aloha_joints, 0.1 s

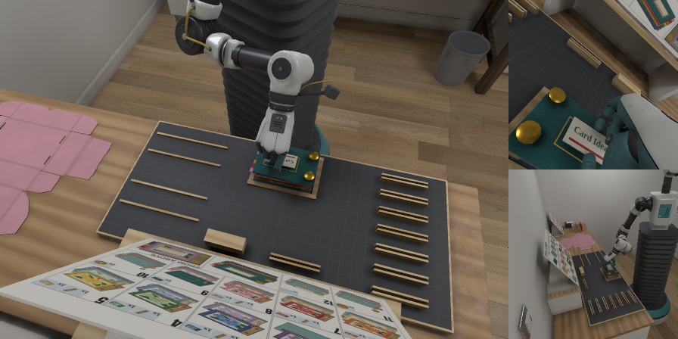R joints -12 26 114 -10 -88 72, 342 -427 66, 0 0 -100, 44 -90 0, 19, tips 16 22 107, 17 68 108, 6 44 64, -10 42 57, -22 41 52. Torso joints 428. Base. Camera 600 -789 725, -37 38 -85, 75 66 -3
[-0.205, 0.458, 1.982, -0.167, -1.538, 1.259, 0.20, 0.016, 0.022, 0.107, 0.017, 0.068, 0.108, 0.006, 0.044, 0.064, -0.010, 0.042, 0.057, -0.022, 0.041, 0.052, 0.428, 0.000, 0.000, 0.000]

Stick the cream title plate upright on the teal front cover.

[-0.222, 0.465, 1.979, -0.156, -1.506, 1.283, 0.04, 0.015, 0.024, 0.106, 0.018, 0.062, 0.106, 0.006, 0.045, 0.064, -0.010, 0.042, 0.057, -0.021, 0.040, 0.053, 0.428, 0.000, 0.000, 0.000]
